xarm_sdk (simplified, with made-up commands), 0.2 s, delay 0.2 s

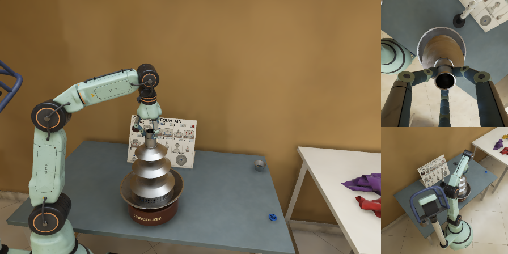R 238 -322 428, 11 3 -99, 19 -98 -1, 35, tips 0 -24 146, 22 14 145, -23 14 146. Base. Camera -596 -556 913, 88 7 -47, 10 -99 4
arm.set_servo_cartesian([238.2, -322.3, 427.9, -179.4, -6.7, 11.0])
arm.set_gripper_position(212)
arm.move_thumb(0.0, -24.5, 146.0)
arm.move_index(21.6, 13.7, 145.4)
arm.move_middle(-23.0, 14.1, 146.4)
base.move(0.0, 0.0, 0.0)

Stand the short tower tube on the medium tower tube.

arm.set_servo_cartesian([238.1, -322.4, 427.8, -179.4, -6.7, 11.0])
arm.set_gripper_position(300)
arm.move_thumb(0.0, -33.1, 146.2)
arm.move_index(28.9, 17.6, 146.1)
arm.move_middle(-29.1, 17.4, 146.6)
base.move(0.0, 0.1, 0.0)
